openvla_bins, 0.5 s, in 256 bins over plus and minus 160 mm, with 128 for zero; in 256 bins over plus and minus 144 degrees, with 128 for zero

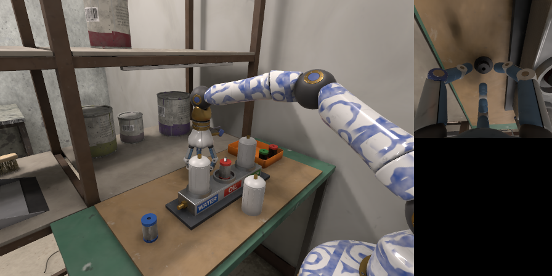R -25 104 799, -4 93 37, 12 37 -92, 46, tips 0 -30 146, 27 16 146, -27 16 147. Base. Camera 460, 3 -92 -38

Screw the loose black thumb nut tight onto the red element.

128 144 134 129 128 128 54 128 134 128 122 124 128 134 124 128 128 128 128
